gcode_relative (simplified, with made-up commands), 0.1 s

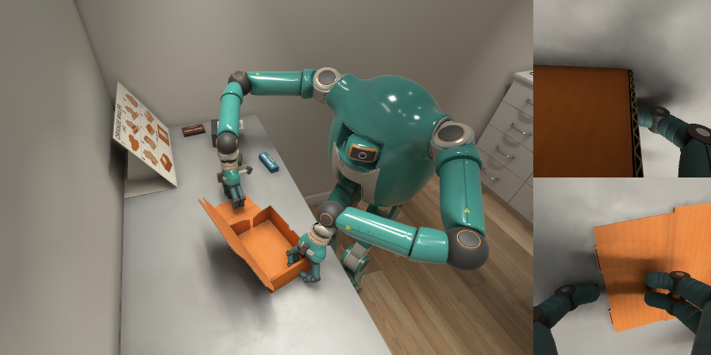R 501 -225 5, 11 20 -97, 16 96 22, 44, tips 0 -31 128, 12 30 130, -12 30 131. L 518 131 3, 36 -4 -93, 12 99 0, 5, tips 0 13 127, 12 -9 126, -12 -8 128. Base. Camera 906 429 831, -48 -56 -68, -77 64 2

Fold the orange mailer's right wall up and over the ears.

T1 G91 G1 X0.3 Y1.5 Z0.7 A0.0 B0.0 C0.0 S44.8
T2 G91 G1 X0.0 Y0.0 Z0.0 A0.0 B0.0 C0.0 S0.0
